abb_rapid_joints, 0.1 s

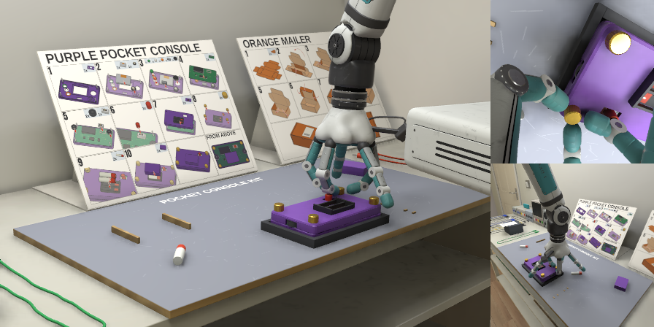R joints -14 28 128 11 26 -74, 442 115 45, -4 7 -100, 22 97 6, 23, tips 0 -19 132, 110 -36 131, 11 16 132, -12 16 132, -111 -36 131. Torso joints 709. Base. Camera -617 859 424, 86 -45 -25, -46 -89 2
MoveAbsJ [-13.7,28.0,127.8,10.9,25.7,-73.7], vmax, fine, tool0;
g_MoveTo 22.9;
Set_thumb [0.0,-19.2,132.4];
Set_index [110.2,-35.7,131.3];
Set_middle [11.4,15.9,132.4];
Set_ring [-11.6,15.9,132.3];
Set_little [-111.4,-36.3,130.6];
Set_torso [709.1];
Set_base [0.0,0.0,0.0];

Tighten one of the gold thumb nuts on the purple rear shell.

MoveAbsJ [-13.6,27.9,127.7,10.8,25.8,-73.6], vmax, fine, tool0;
g_MoveTo 23.2;
Set_thumb [0.0,-18.6,132.5];
Set_index [111.7,-36.3,129.6];
Set_middle [12.0,15.6,133.0];
Set_ring [-11.1,15.7,132.2];
Set_little [-112.5,-36.5,129.5];
Set_base [0.3,-0.1,0.0];
